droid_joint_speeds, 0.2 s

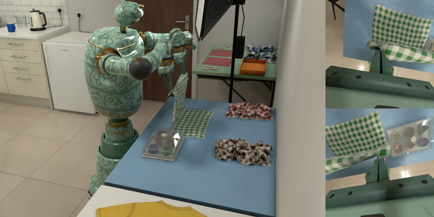R joints 109 43 -86 134 132 -115 132, 373 -150 1041, 16 -2 -99, -6 -100 1, 1. L joints 95 33 -72 128 135 -132 137, 392 109 1042, 19 -1 -98, -6 -100 0, 2. Torso joints 302. Base. Camera 737 -1626 1638, -24 87 -43, 97 25 -2

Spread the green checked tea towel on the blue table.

[-0.14, 0.00, -0.07, -0.04, 0.12, 0.09, -0.08, 0.99, -0.13, 0.02, -0.06, -0.04, 0.10, 0.12, -0.08, 0.99, 0.000, 0.000, 0.000, 0.00]
